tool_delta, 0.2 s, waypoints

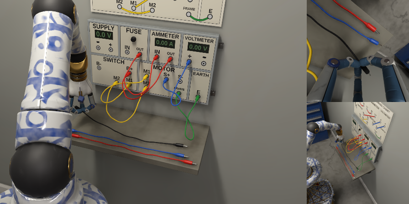R -243 570 967, 1 99 11, -97 -2 26, 0, tips 0 -1 132, 10 6 132, -10 6 132. Base. Camera 1456, 2 47 88, 100 -5 0

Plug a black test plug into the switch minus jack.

R495501483500494519499t500504497i494496496m507496496 B500500500
